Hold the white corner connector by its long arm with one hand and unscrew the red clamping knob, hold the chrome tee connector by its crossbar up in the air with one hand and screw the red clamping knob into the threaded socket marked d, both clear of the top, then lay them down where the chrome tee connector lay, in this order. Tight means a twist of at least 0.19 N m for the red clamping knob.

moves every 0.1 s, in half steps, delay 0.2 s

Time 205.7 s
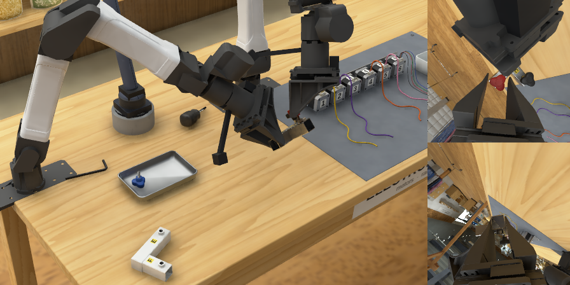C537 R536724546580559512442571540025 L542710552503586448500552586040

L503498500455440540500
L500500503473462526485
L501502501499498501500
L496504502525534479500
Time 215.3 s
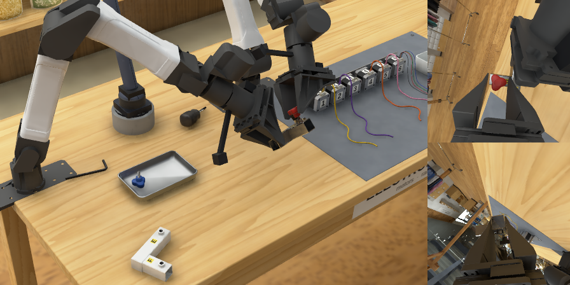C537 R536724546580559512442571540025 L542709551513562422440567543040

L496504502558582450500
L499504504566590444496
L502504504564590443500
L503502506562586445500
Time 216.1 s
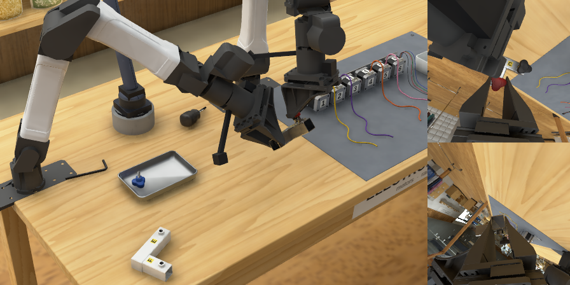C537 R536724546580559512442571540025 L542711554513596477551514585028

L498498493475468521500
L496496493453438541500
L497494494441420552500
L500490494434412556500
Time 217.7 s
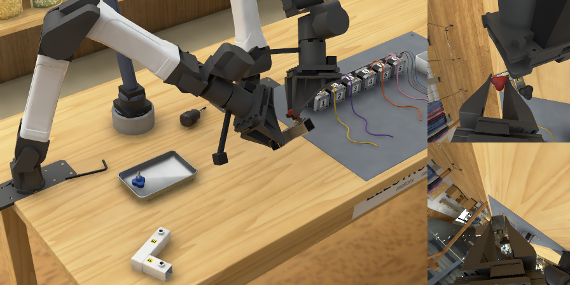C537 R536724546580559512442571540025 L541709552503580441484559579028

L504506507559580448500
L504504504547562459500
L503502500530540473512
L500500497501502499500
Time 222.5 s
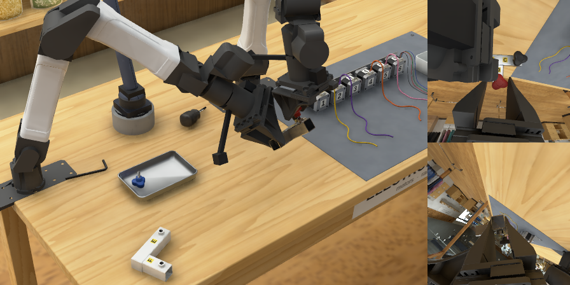C537 R536724546580558512442571540025 L542711553521597486567496575040

L500498497474466522500
L499496499456440538500
L498494496442422550500
L498492496434410556500
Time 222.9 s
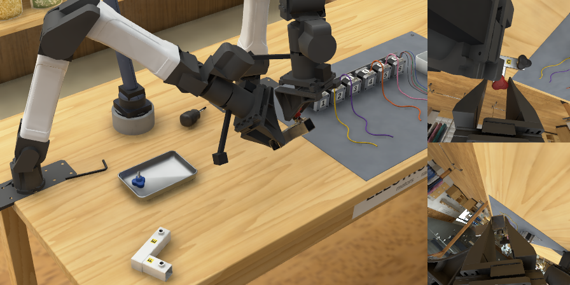C537 R536724546580558512442571540025 L542711553514596478554512584040

L498490496433410558500
L500492497437414556500
L501494499442422553500
L501496499456440541500
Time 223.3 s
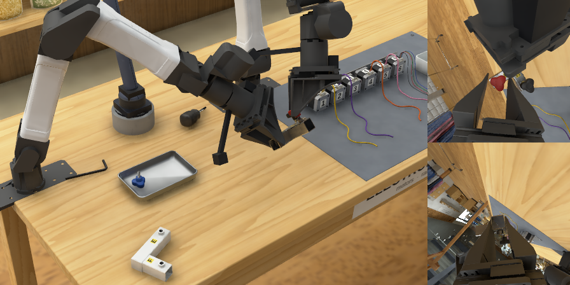C537 R536724546580558512442571540025 L542709552504581441486559580040

L501500501473462524485
L501502501499498501500
L499504501523534478500
L494508500547564459500
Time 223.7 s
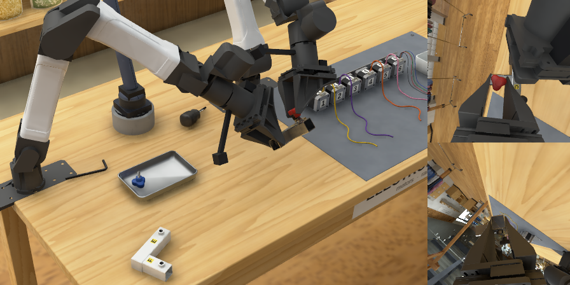C537 R536724546580558512442571540025 L542708552511565425447567551028

L496508504559582448500
L497508506566590444496
L500508506567592442500
L502506504563588444500
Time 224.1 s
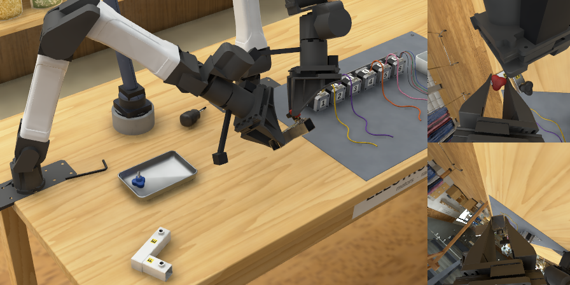C537 R536724546580558512442571540025 L541710552503585447496553584028

L503506503559582448500
L504504501544564462500
L503504497529542475512
L500502494500504500500
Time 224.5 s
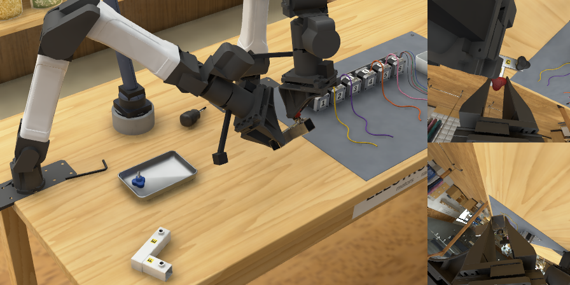C537 R536724546580558512443571540025 L542711553517597481558506581028

L498500493474468522500
L496498493452438540500
L497494494441418552500
L498490496436412557500
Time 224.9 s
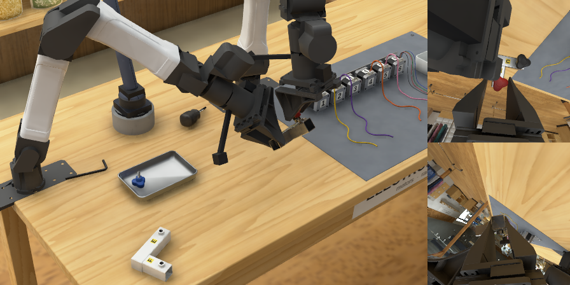C537 R536724546580558512442571540025 L542711553514596478554512584040

L498490496433410558500
L499492499438416555500
L501494499441420552500
L501496499455438540500
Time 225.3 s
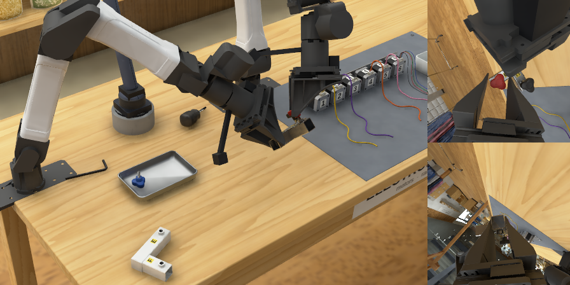C537 R536724546580558512442571540025 L542709552504581442486558580040

L500500500474464525485
L503502500500500500500
L499504501525534479500
L493508504548564460500
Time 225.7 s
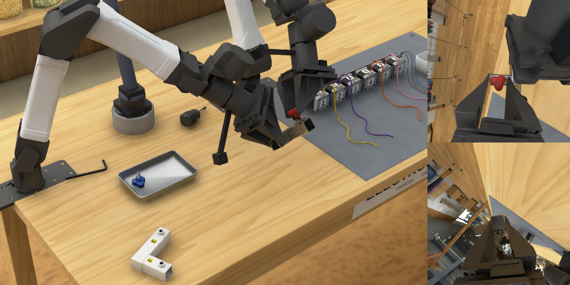C537 R536724546580559512442571540025 L542708551511565425447568551028

L495510506559580448500
L499510507566590444497
L500508508567592442500
L503508508566590444500
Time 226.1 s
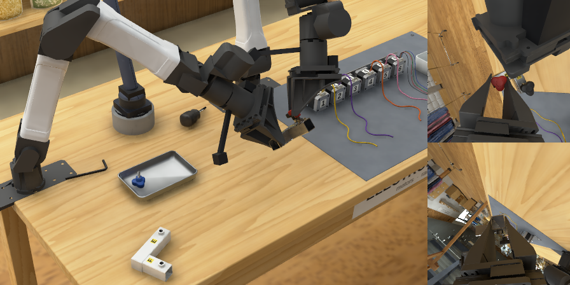C537 R536724546580559512442571540025 L541710552503584446496554584028

L504506507559580448500
L507504504547564459500
L506502500527540474512
L503500497500502497500
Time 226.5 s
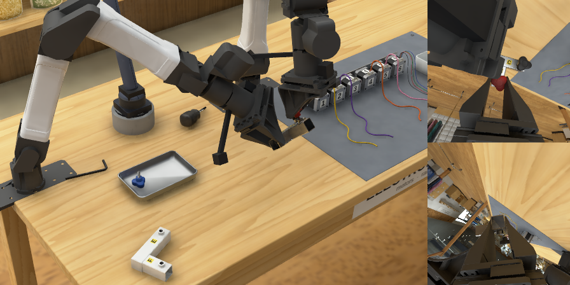C537 R536724546580559512442571540025 L541711553516597481559506581028

L503498494474468519500
L498498490453438538500
L498496490440418550500
L498492493434410556500
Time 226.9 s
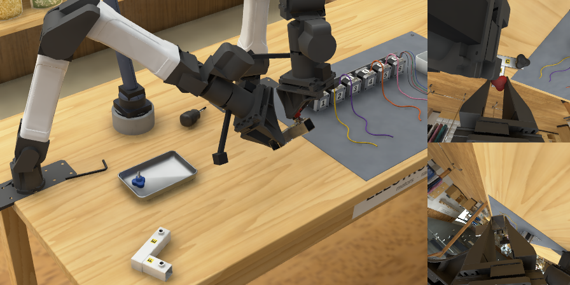C537 R536724546580559512442571540025 L542711553514596478554512583034

L500490494433410558500
L500492494437414556500
L501496499444424552500
L503498500455440540500
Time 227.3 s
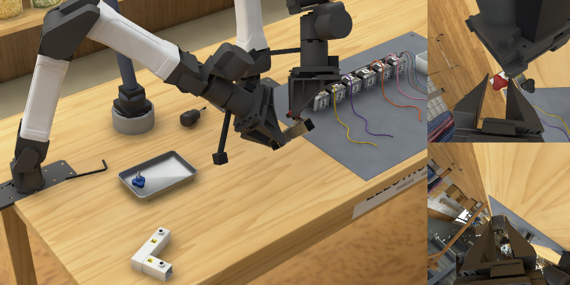C537 R536724546580559512442571540025 L542709552504581441485559580040

L501500501471462525485
L500500500500500500500
L499504501526534478500
L496506502547564459500
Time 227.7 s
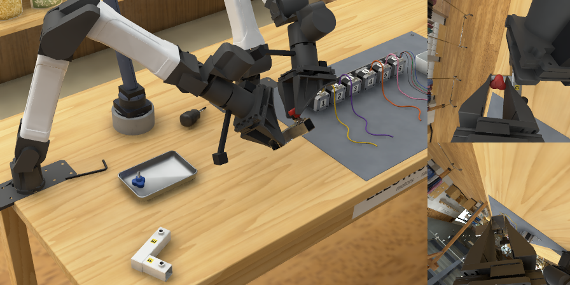C537 R536724546580559512442571540025 L542709551510565425446567551029

L499506504559580448496
L500506506564590443500
L503506506566592441500
L506506505563588444500
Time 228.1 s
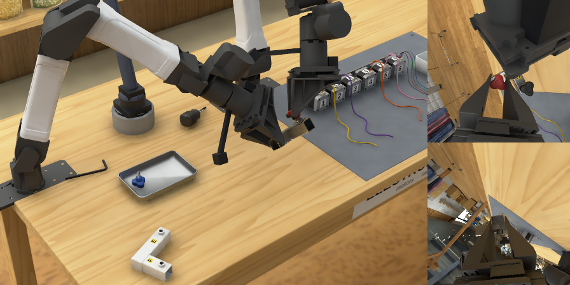C537 R536724546580559512442571540025 L541710552503585447496553585029

L507506504558582447500
L507504501544562459500
L506502497527540474511
L503500494501504499500
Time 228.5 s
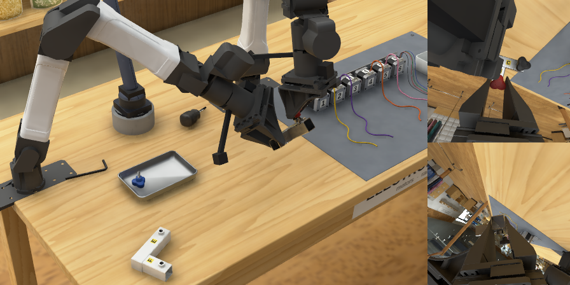C537 R536724546580558512442571540025 L542711554516597481558506581029

L500498492475468521500
L498496490452438540500
L497492492440420550500
L497490494434412556500
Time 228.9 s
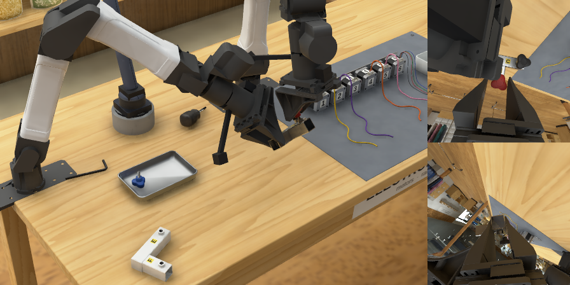C537 R536724546580558512442571540025 L542711553514597478553511584040

L497490494434410556500
L500492497437412556500
L501494499442422553500
L503496500453440541500
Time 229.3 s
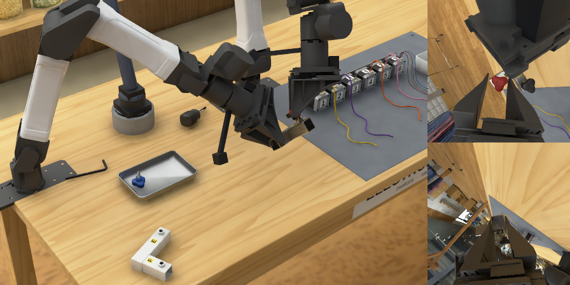C537 R536724546580559512442571540025 L542709551504581442486558580040

L503498500470460527500
L501500499485478513500
hold
L499502501
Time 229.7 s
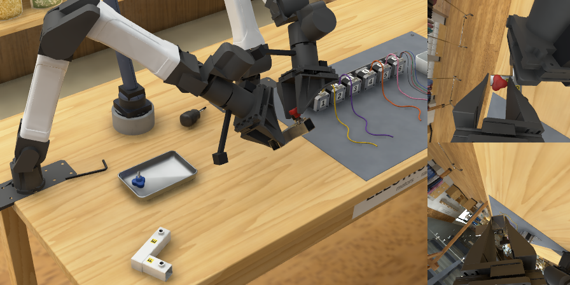C537 R536724546580558512442571540025 L542708551511564424445567549040

hold
L497502500501504499485
L496504502515522487500
L494504503530542473500
L496502502547566459500
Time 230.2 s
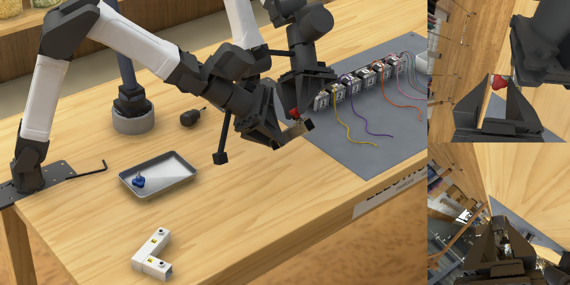C537 R536724546580558512442571540025 L543708551512563424443567547033

L496502502559582448500
L500504503563590444500
L500504503563590444500
L501504501562588445500
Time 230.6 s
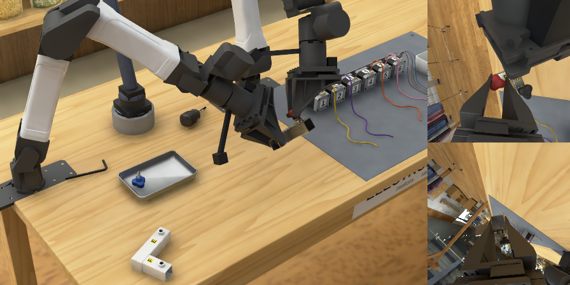C537 R536724546580558512442571540025 L542710552503582443488557581027

L503502500556582448500
L503502497542562460500
L501500496526540475513
L498498493497502500500
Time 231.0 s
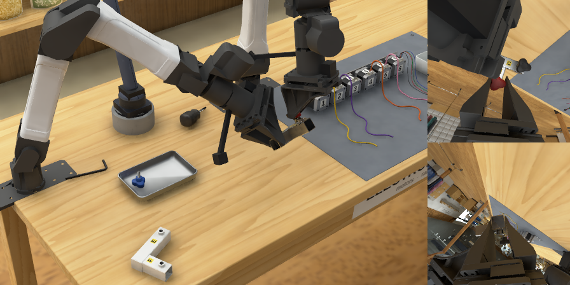C537 R536724546580558512442571540025 L542711554514597479554510583027

L495498490473468524500
L494496492452438540500
L496494493441418552500
L497490494433410558500
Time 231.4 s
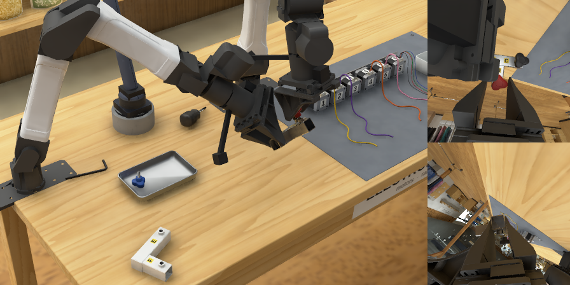C537 R536724546580558512443571540025 L542711553517597481559506581040

L498490496433410558500
L500492497437414556500
L501496499442420553500
L503498500456440541500
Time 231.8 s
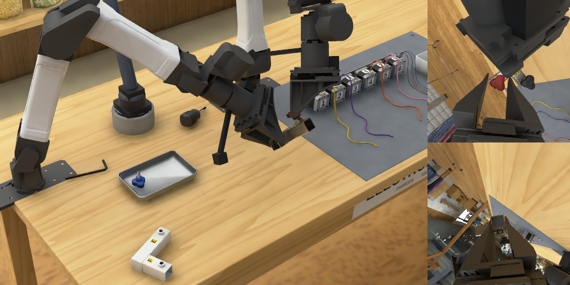C537 R536724546580558512442571540025 L542709552504584446495554584040

L504500501473464524485
L501500501499498501500
L497504503525534479500
L496508504547564459500
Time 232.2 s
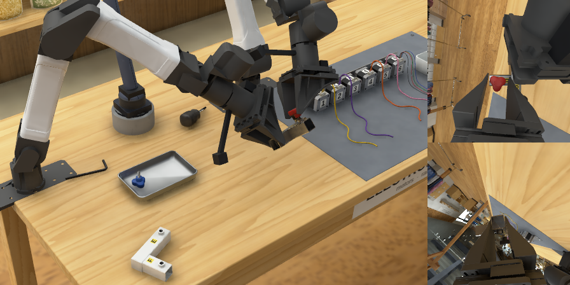C537 R536724546580558512442571540025 L542709551510565425447567551031

L496508504559582448500
L500508506564588443496
L503508506566590441500
L506508505563586444500
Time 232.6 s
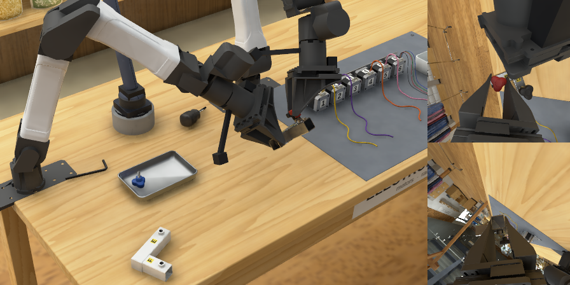C537 R536724546580558512442571540025 L541710552503581442487558581029

L507506504559580448500
L507504501544562459500
L507502498527540474511
L503500494499502499500
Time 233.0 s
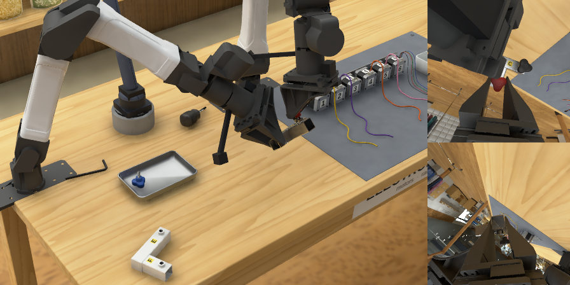C537 R536724546580558512442571540025 L542711553514597478553512584029

L500500492475468521500
L497498492455438540500
L497494494441420552500
L498490496434412556500
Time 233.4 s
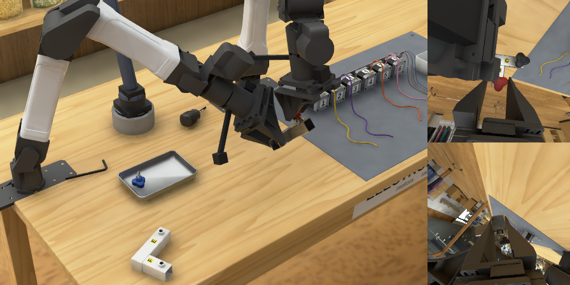C537 R536724546580558512442571540025 L542711553517597481558506581040

L500490497433408558500
L500492497437414556500
L501494499442422550500
L501498501455440540500
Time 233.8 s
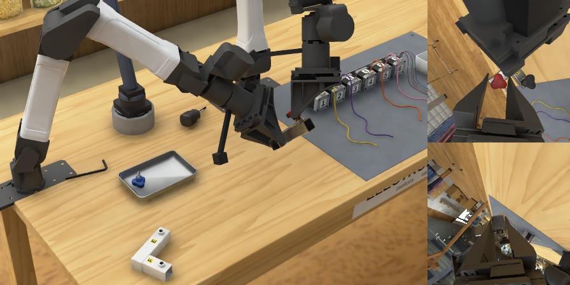C537 R536724546580558512442571540025 L542710552504584446494554584040

L501500501471462525485
L500500500499498501500
L500502503525532479500
L493508504547564462500
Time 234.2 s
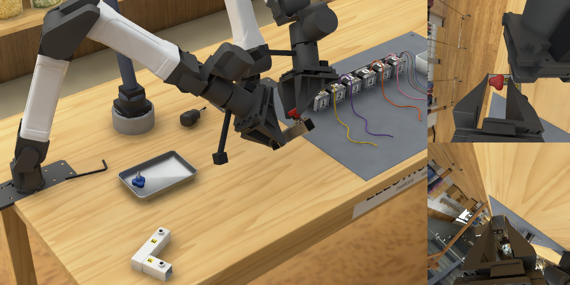C537 R536724546580558512442571540025 L542709552510565425447567552040

L492508506560582450500
L497508509567590442500
L500508508567590442500
L502508507565588445500
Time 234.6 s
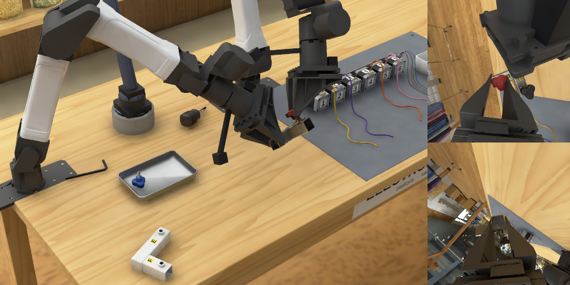C537 R536724546580559512442571540025 L542710552503581442487558581027

L504506507560582447500
L506504503547564459500
L506502500529540475513
L503500497501504499500
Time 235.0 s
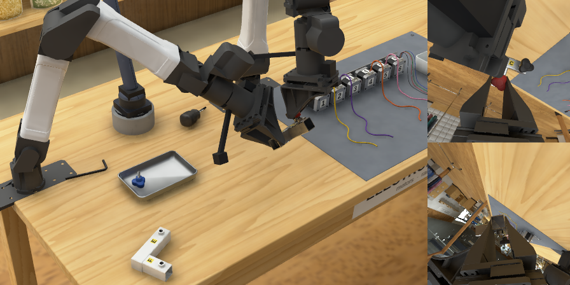C537 R536724546580559512442571540025 L542711553514596478554512584027

L500498494474468519500
L498494493452438540500
L497492494440420550500
L498490496434410556500
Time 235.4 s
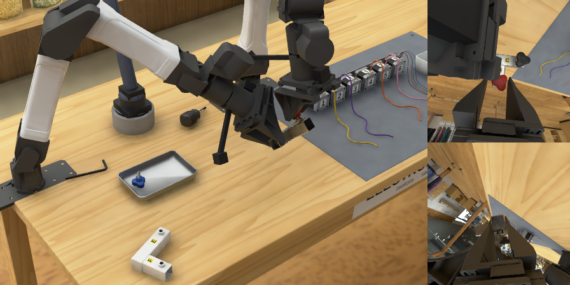C537 R536724546580559512442571540025 L542711553516597481559506581040

L497492497434410559500
L500494497437414556500
L501496499444422552500
L503496500456440538500
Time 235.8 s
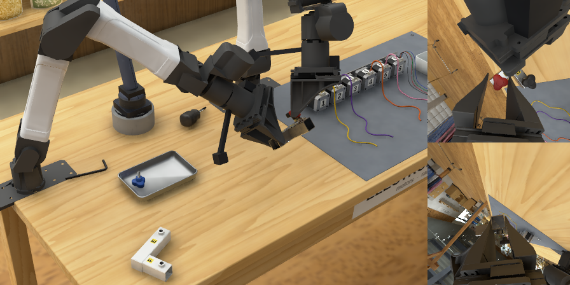C537 R536724546580559512442571540025 L542709552504584445494555584040

L501498499471462525485
L501502499499498501500
L500504500525534479500
L496506502547564459500
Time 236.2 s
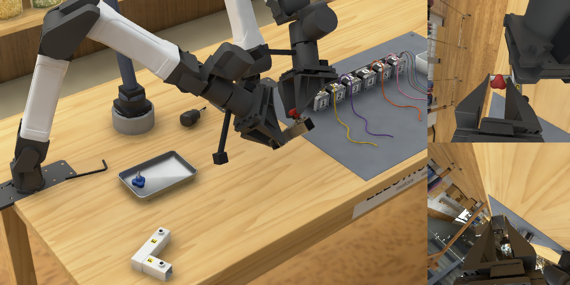C537 R536724546580558512442571540025 L542708552510565425447567551029

L494508503559580448496
L499508504564590443500
L502506504566592444500
L503506503562586445500
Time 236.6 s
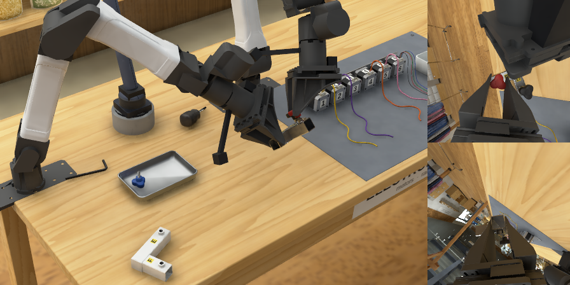C537 R536724546580558512442571540025 L542710552504582442487558581029

L504504501558580447500
L506504500544562459500
L506502497530544473511
hold
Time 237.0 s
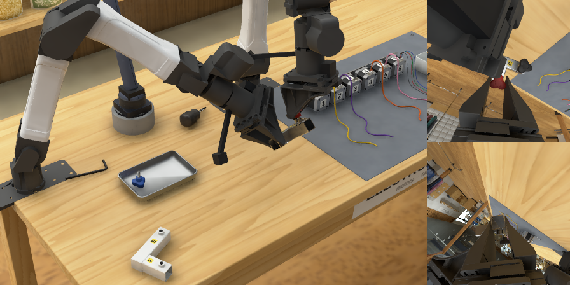C537 R536724546580558512442571540025 L542711553514597478554511584029

hold
hold
L500500497485482510500
L500500497468460525500
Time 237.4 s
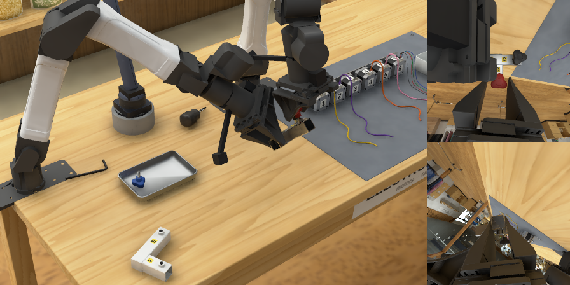C537 R536724546580558512442571540025 L542711553522597487569494572040

L499496499452434540500
L498492496441418552500
L497490494434410556500
L498492496433410558500
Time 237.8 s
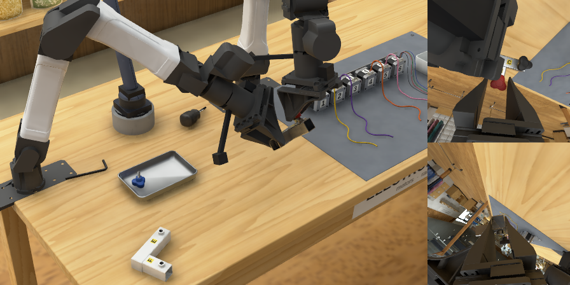C537 R536724546580558512442571540025 L542711553512596474548518586040

L499494499436414557500
L500496500442422553500
L501498499458440540500
L503500500471462525485
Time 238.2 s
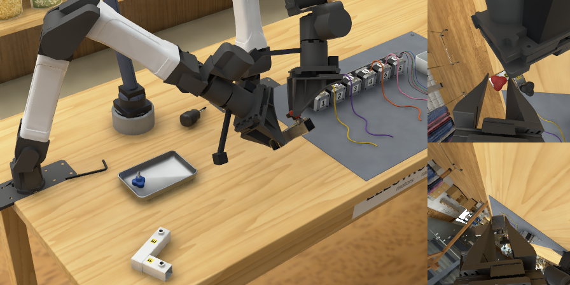C537 R536724546580558512442571540025 L542709552505578437477562575040

L501502501499498501500
L496504502525534479500
L496506502547564459500
L497506503559582448500
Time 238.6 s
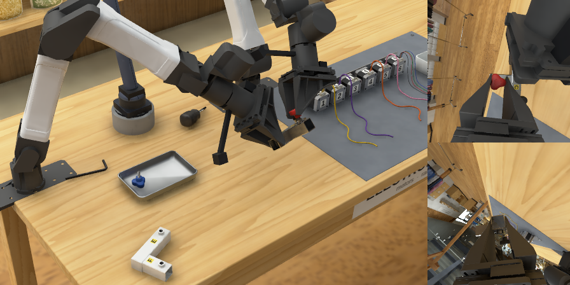C537 R536724546580558512442571540025 L542709551510566425448568552027

L499506504566590444500
L500506506567592442500
L502506504563588444500
L503504503556580451500
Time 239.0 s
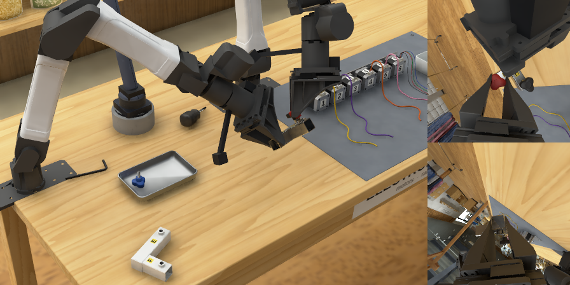C537 R536724546580559512442571540025 L542710552504587452506548587027

L504504501544564462500
L503502500529542475513
L500500497500502500500
L497500494475468521500
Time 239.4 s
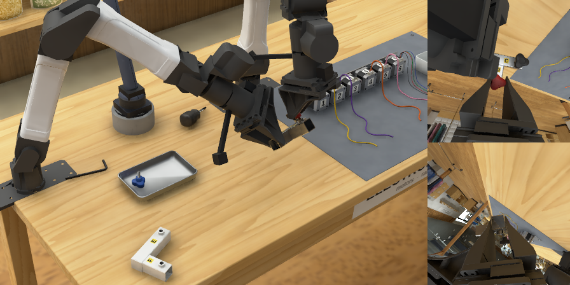C537 R536724546580559512442571540025 L542711553518597483562502578027

L494498492452438540500
L496494493440418553500
L498490496436410557500
L498490496433410558500
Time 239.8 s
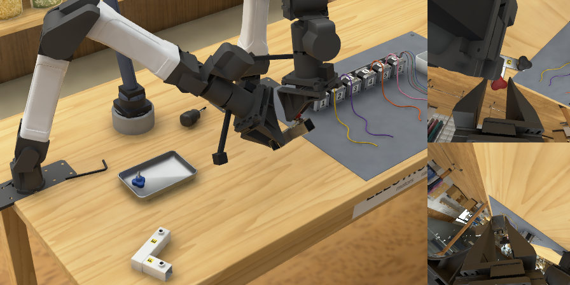C537 R536724546580559512442571540025 L542711553512596474547518586040

L498494496435414555500
L501496499441420552500
L503496500456440541500
L500496500474464525485
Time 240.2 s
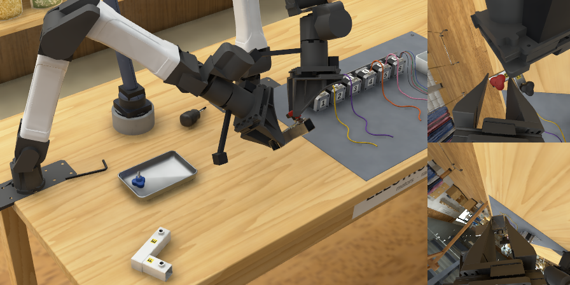C537 R536724546580559512442571540025 L542709552505578437477562575040

L500500500500500500500
L500504503523532478500
L496508502545564460500
L497508503559582448500
